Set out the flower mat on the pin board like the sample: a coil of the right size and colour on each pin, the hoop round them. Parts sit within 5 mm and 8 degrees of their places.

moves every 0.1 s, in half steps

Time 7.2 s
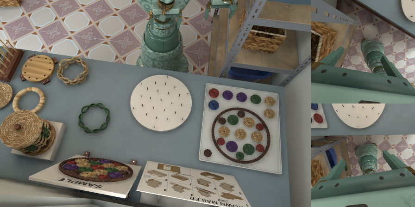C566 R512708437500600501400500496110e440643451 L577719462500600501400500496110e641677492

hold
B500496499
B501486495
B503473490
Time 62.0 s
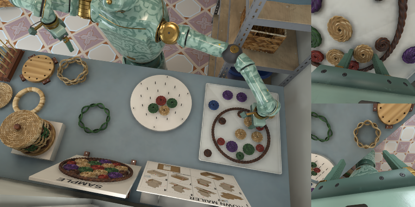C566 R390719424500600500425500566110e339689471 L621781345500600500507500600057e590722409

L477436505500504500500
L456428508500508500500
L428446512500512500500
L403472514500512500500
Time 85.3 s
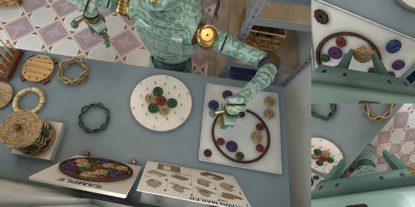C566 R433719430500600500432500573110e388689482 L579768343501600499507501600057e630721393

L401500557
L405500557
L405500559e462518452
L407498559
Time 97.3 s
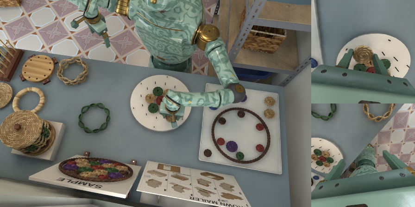C566 R433719430500600500432500573110e388689482 L516769348501600501402501517057e585727360

L415506518
L433512515e439514491
L456518510
L477518505
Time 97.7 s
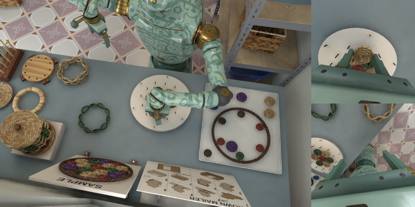C566 R433719430500600500432500573110e388688482 L501772351501600501402500517057e571729357

L492510503
hold
hold
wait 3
L502498498
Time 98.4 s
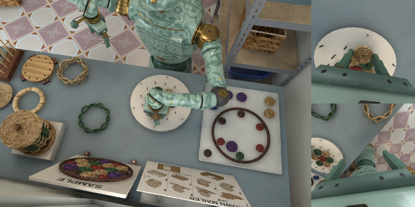C566 R433719430500600500432500573110e388689482 L500773351500600501402500517057e570730357

L502500498
L502504498
L502508500
L500510500
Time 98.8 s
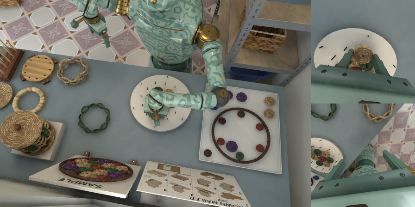C566 R433719430500600500432500573110e388689482 L500774351500600501402500517057e570731357

L500510500
L500510500
L502510502
L502512502
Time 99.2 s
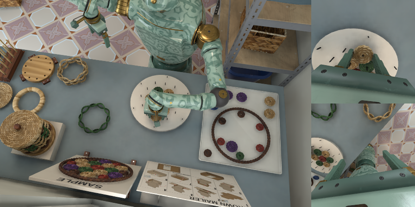C566 R433719430500600500432500573110e388689482 L500777351500600500402500517057e570732358

L500512500
L500510500
L500510502
L502510502
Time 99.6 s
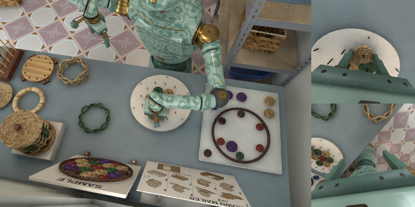C566 R433719430500600500432500573110e388689482 L500779351500600501402500517057e570734358

L500510500
L500510500
hold
hold
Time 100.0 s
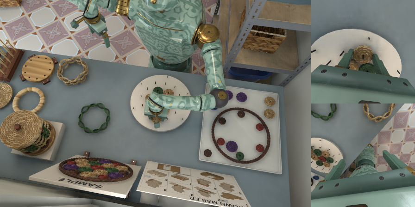C566 R433719430500600500432500573110e388689482 L500781350500600500402500517057e571735358

L502500502500500500510
L502500502500500500505
hold
hold
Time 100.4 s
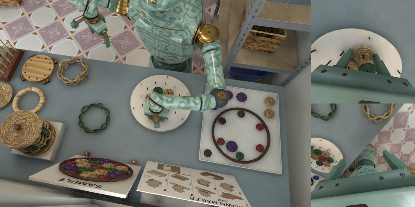C566 R433719430500600500432500573110e388689482 L500781351500600501402500517062e571735358

L500496500
L500478500
L504456499
L527440492498494500500
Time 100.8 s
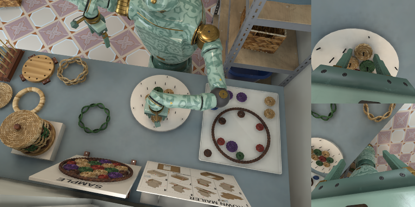C566 R433719430501600500432500573110e388689482 L501775350500600500401500517062e571732358

L557438484498486500500
L584458476500482500500e575476511
L601480470502480500500e588494521
L610494465502478500500e593500527
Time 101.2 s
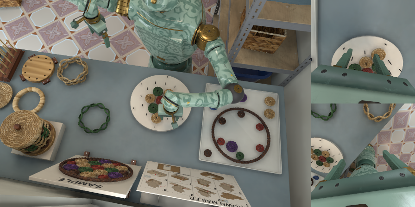C566 R433719430501600500432500573110e388689482 L519768345500600500400500503062e585727360

L612498465500476500500
L610502467500474498500
L610500467500474498489
L610500467500474500500
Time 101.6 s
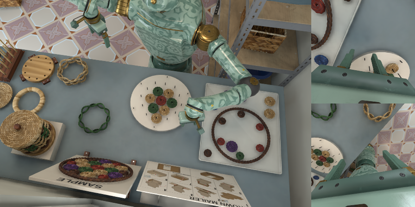C566 R433719430501600500432500573110e388689482 L542768337500600500401500485051e604726368

L610498467500474500500
L610498467500474498500
L608500467500474498500
L610500467500472500500
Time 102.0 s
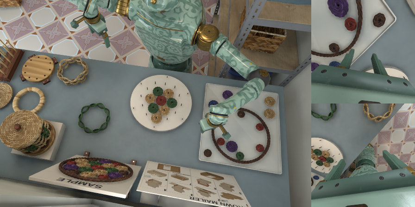C566 R433719430501600500432500573110e388689482 L565768330500600500406500466051e616725377

L610500467500472500500
L608498467500474500500
L608500467500474498500
L610500467498474498500
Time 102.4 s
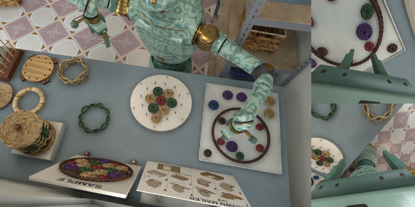C566 R433719430501600500432500573110e388689482 L589768323500600501415500448051e623724384

L607498469498474498500
L610498467498474500500
L608500467500476500500
L608506467500478498500
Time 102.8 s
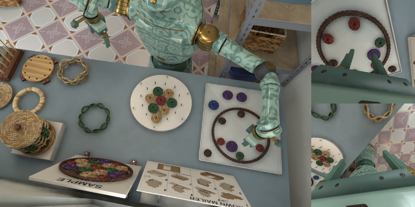C566 R434719430500600500432500573110e388689482 L612768316499600501426500433051e625724386

L601514470500478498500
L585530474498482498500
L561544480498486498500
L534544489498490500500
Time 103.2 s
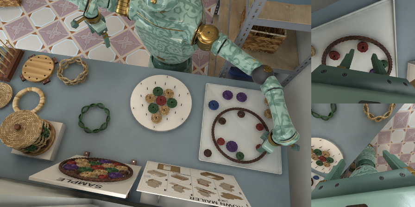C566 R434719430500600500432500573110e388689482 L628775311500600501435500424051e622725383

L513534494
L502518498
L498506500
L498500500500500498500
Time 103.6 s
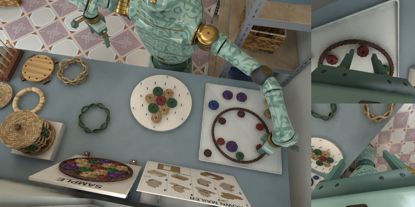C566 R433719430500600500432500573110e388689482 L629779311500600500436500423051e621727382

hold
hold
L500508500
L500516500
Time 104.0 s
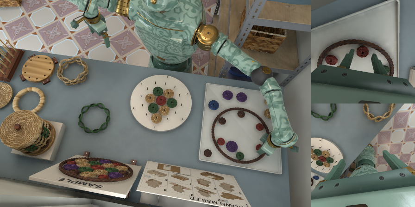C566 R433719430500600500432500573110e388689482 L629780310500600500436500423051e621727382

L500522500
L502524502
L502518502
L500510500
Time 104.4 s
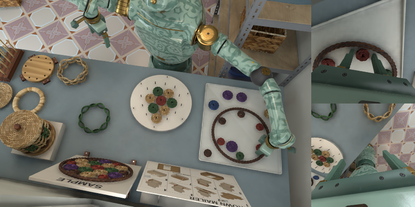C566 R434719430500600500432500573110e388689482 L629784311500600500436500423051e621728382

hold
hold
L502498502500500500480
hold
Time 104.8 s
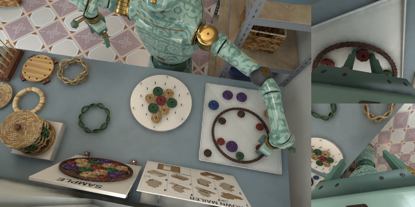C566 R433719430500600500432500573110e388689482 L629785310500600500436500423039e621728382

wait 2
L500496500
L500478502
L495454503
L482432514500502500500
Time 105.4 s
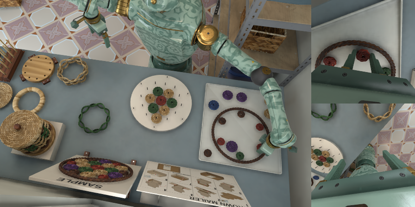C566 R434719430500600500432500573110e388689482 L629780311500600500436500423039e621727382

L462424527500506500500
L437442544500508500500
L417472557500508502500
L408492566502510502500
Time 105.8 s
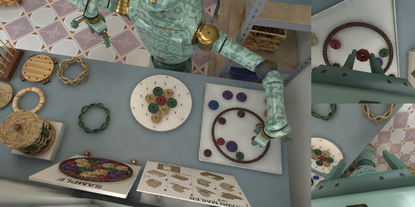C566 R433719430500600500432500573110e388689482 L616769319501600499432500427039e627723390

L406498565502510502500
L404500565502510502500
L404500567502508502500
L408500562502508502500
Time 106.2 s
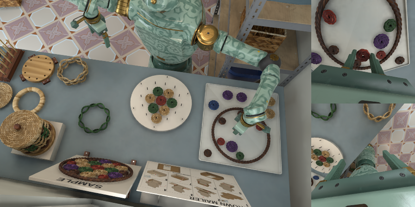C566 R433719430500600500432500573110e388689482 L597768332501600499427500431039e631722395

L417500557502508502500
L435500545
L455500532502504500500
L475500517
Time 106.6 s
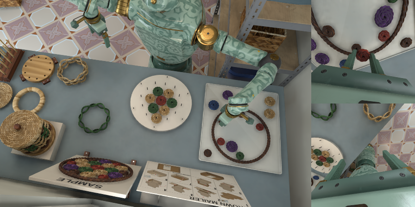C566 R433719430500600500432500573110e388689482 L583768342501600499424500435039e631721395

hold
L498500502
hold
hold
B502495500
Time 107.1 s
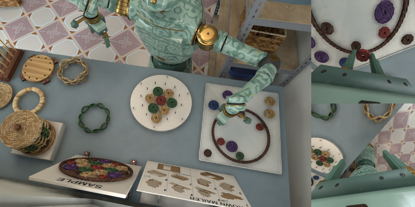C566 R433719430500600500432500573110e388689482 L582769343500600500424500435039e630722394

B506486500
B511476501
B515467501
B517460501
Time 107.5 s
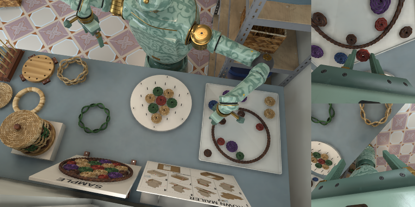C566 R424719431500600500432500573110e378689483 L572769343500600500424500435039e621722395

B520454501
B523449501
B524447501
B524445501
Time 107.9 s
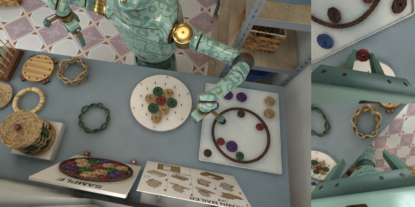C566 R401719432500600500432500573110e355689484 L549769345501600500424500435039e598722397

B524446502
B522449501
L502500500 B520453501
B518458501
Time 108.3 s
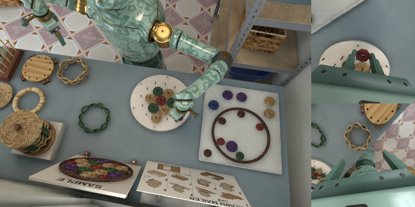C566 R377719434501600500431500573110e331689486 L526769347501600500425501434039e575722400

B515466501
B511476500
B506486500
L504500501500500502500
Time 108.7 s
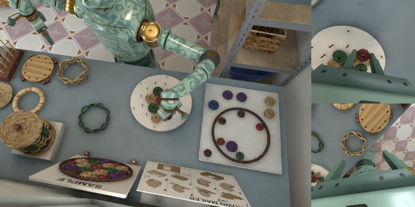C566 R365719435501600500431500573110e319689486 L514769348501600500425501434039e563722401

hold
hold
hold
hold
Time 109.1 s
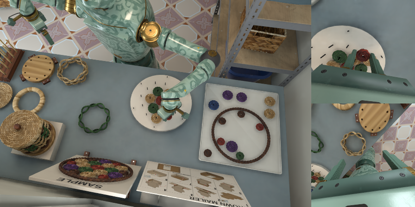C566 R365719435500600500431500573110e319689486 L515769348500600500425500434039e563722401

hold
hold
hold
L500504502
L498510502
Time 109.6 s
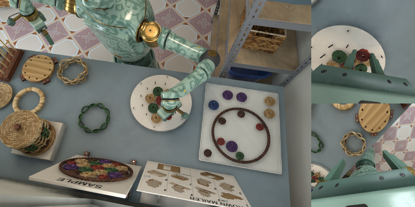C566 R365719435500600500431500573110e319689486 L514769349500600500425500434039e563722401

L498512502
L498510502
L497510504
L497510504
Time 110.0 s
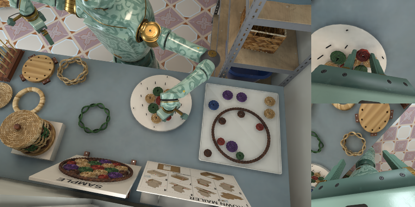C566 R365719435500600500431500573110e319689486 L514772349500600500425500434039e563722401

L498510502
L500510500
L500510500
L500510502
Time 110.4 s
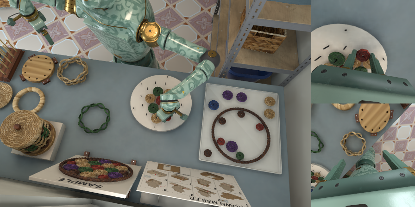C566 R365719435500600500431500573110e319689486 L514774349500600500425500434039e563722401

L500510502
L502510500
L500510500
L500510502
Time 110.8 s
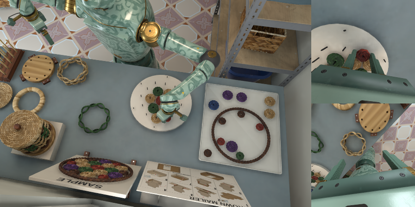C566 R365719435500600500431500573110e319689486 L514777349500600500425500434039e563722401

L500512502
L500512500
L500510500
L500510500
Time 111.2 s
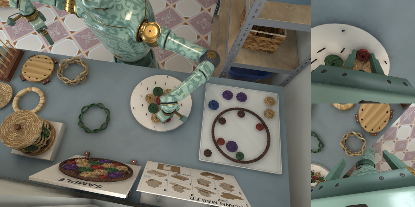C566 R365719435500600500431500573110e319689486 L514779349500600500425500434039e563722401

L502510502
L502510502
hold
hold
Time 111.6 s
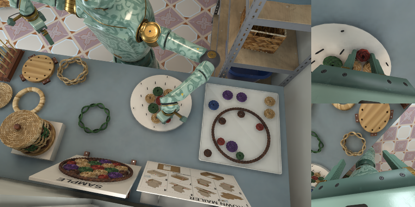C566 R365719435500600500431500573110e319689486 L514781349500600500425500434039e563722401

L500498500500500500510
L500498500500500500505
hold
hold
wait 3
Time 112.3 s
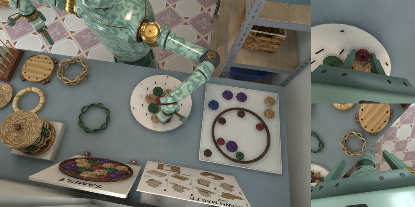C566 R365719435500600500431500573110e319689486 L514781349500600500425500434044e563722401

L500486502
L500466502
L517448506500506500500
L542438514500516500500
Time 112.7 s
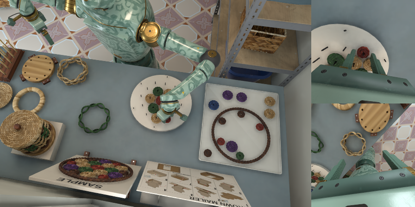C566 R365719435500600500431500573110e319689486 L515775349500600500424500435044e564721403

L569450524500524500500
L589474529500530500500e530478571
L600492532500534500500e527484577
L602498533500534500500e525490580
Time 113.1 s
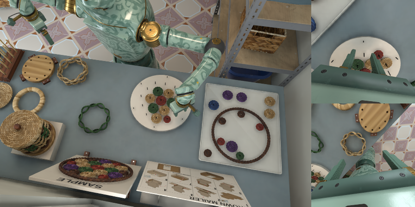C566 R365719435501600500431500573110e319689486 L532768355499600500412499453044e569717417

L602500535500536498500e518496571
L598498532500536498525e513502562
L598500532502538498500e510506558
L594500532502538498500e507510549
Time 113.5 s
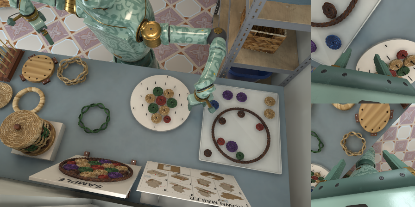C566 R365719435501600500431500573110e319689486 L553768362500600500403500478069e573717431

L594500532500538500500e506516545
L594498532500536500500e504518541
L593500529500536498500e501520533
L591500529500538498500e501522524
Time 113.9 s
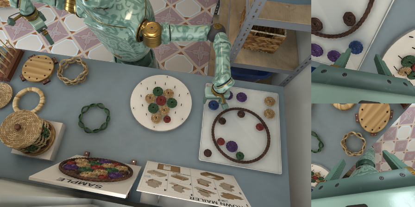C566 R365719435500600500431500573110e319689486 L573768368499600500400499504069e573721440

L595500530500538498500e501524520
L596500532500538498500e500524514
L598500532500536498500e499524506
L600500532500536498500e498526498
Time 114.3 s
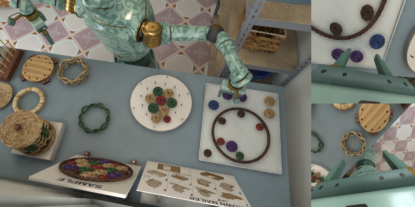C566 R365719435501600500431500573110e319689486 L593768375499600500405499531069e574726443

L601504530500536498500e497526490
L599510530500534498500e497528477
L583524526500530498500
L562540519500524498500
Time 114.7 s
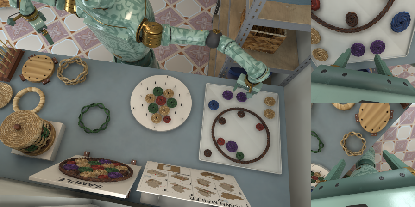C566 R365719435501600500431500573110e319689486 L613771381499600500416499554069e573732439

L539542512500516498500
L520536505498508498500
L506520501
hold
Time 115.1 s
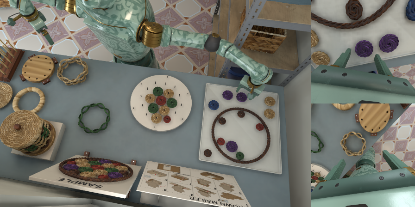C566 R365719435500600500431500573110e319689486 L619779383499600500420500560069e573736437

L500500498500500498500
hold
hold
L498504500
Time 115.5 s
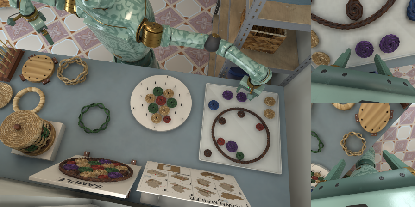C566 R365719435500600500431500573110e319689486 L619779383500600500420500560069e573736437

L496512499
L496518499
L498520500
L500516502
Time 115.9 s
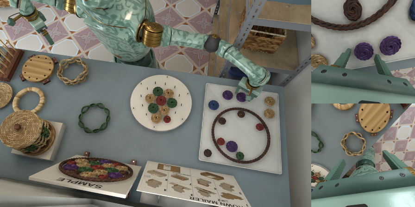C566 R365719435500600500431500573110e319689486 L618782383500600500420500560069e572737437

L500510502
L500504500
L500502500
hold
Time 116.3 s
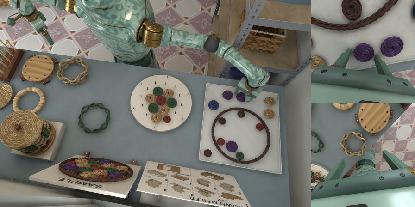C566 R365719435500600500431500573110e319689486 L618784383500600500420500560069e572738438

L500500500500500500480
Le497510495
hold
hold
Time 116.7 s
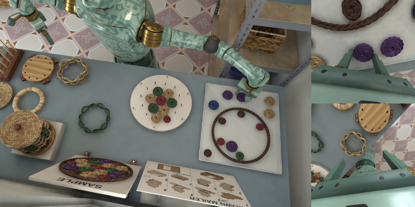C566 R365719435500600500431500573110e319689486 L618784383500600500420500560057e572739437

L500498502
L500484502
L500466502
L486444496500510500500
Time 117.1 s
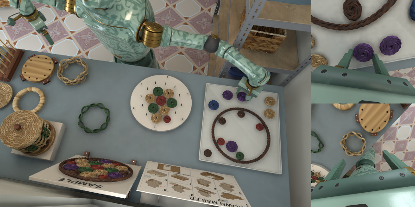C566 R365719435500600500431500573110e319689486 L618781383500600500420500560057e572738437

L469428492500522500500
L443438486500532500500
L418462478500536502500
L407484475500536502500e499500520
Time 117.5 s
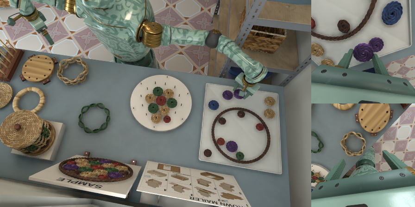C566 R365719435500600500431500573110e319689486 L607769380501600500434501575057e573732441

L404496476500538502500e501502510
L408500477500538502500e499504504
L410500477500538502500e500500498
L413500475500538502500e499502490
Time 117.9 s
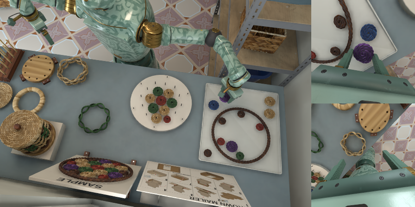C566 R365719435500600500431500573110e319689486 L587768374501600500457501590057e573733442

L413500475500538502500e500500484
L414500478500536502500e501496482
L414498478500536502500e500498474
L414500478500538500500
